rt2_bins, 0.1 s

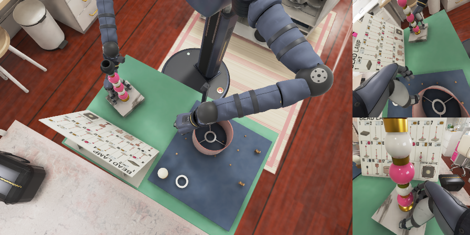R 550 41 43, -14 57 -81, 97 23 0, 59, tips 16 -4 124, 15 98 125, 6 43 75, -10 41 66, -22 39 59. L 406 394 194, -22 19 -96, -71 64 29, 45, tips 15 -17 124, 24 -76 125, 6 -77 126, -10 -40 66, -21 -39 59. Base. Camera 602 554 1081, -18 -24 -95, -80 60 0

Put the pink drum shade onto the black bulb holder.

0 128 128 128 128 128 128 108 128 128 128 128 128 128 128 128 128 128 128 128 128 128 128 127 131 120 129 127 131 137 128 128 128 128 128 128 128 128 128 128 128 128 128 128 128 128 128 128
